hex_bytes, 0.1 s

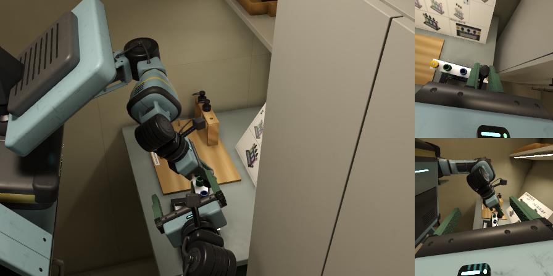R -36 671 708, -26 7 96, 90 -34 26, 110. L 22 811 913, 63 76 17, 26 0 -97, 20. Base. Camera 1081, 1 60 80, 100 -2 0

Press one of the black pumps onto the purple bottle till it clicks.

8008008008008008000007AE8008607FA800807FFE800800800
